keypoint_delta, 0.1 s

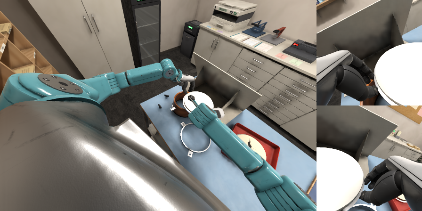R 254 480 263, 4 95 31, 98 -9 15, 16, tips 15 31 125, 21 62 126, 4 62 125. L 184 479 433, 25 95 -20, -81 9 -58, 16, tips 15 -31 124, 21 -62 125, 4 -63 126. Base. Camera 614, 0 82 57, 100 0 0

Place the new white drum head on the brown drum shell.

R499499502494500501503499503t507497501i500500499 L502500495497500495505500500t509502501i500502499 B501504508
